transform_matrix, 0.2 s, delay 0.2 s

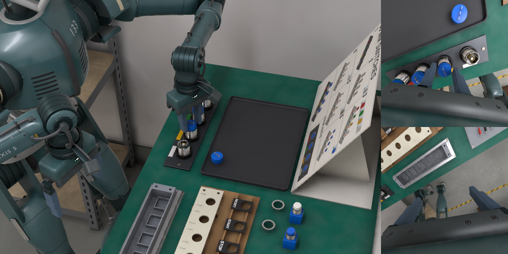R 379 -243 240, 0 0 -100, 0 -100 0, 110. L 342 200 57, 1 0 -100, -30 -96 0, 37. Base. Camera 1076 -783 1195, -44 58 -68, 82 57 -4
right matrix: 1.000 0.000 0.000 0.379 0.000 -1.000 0.000 -0.243 0.000 0.000 -1.000 0.240; gripper: 0.110
left matrix: 0.955 -0.296 0.006 0.342 -0.296 -0.955 -0.001 0.200 0.006 -0.001 -1.000 0.057; gripper: 0.037
base: 0.000 0.000 0.000

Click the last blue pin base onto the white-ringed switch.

right matrix: 1.000 0.000 0.000 0.379 0.000 -1.000 0.001 -0.243 0.000 -0.001 -1.000 0.240
left matrix: 0.955 -0.296 0.007 0.346 -0.296 -0.955 -0.001 0.198 0.006 -0.001 -1.000 0.085; gripper: 0.041
